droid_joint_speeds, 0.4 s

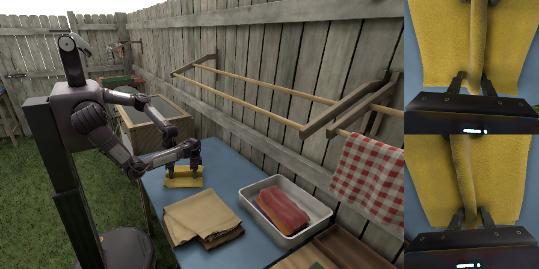R joints 22 -4 -10 70 -13 -92 -128, 552 -119 19, 0 0 -100, 48 88 0, 38. L joints 74 -1 -110 71 -66 -9 134, 427 -52 19, 0 0 -100, -48 -88 0, 40. Torso joints 808. Base. Camera 105 -1081 811, 41 80 -44, 89 -47 -1

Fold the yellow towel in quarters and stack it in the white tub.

[0.00, 0.00, 0.00, 0.01, 0.00, 0.00, 0.00, 0.70, 0.00, 0.00, 0.00, 0.00, 0.01, -0.01, 0.00, 0.70, 0.000, 0.000, 0.000, 0.000]
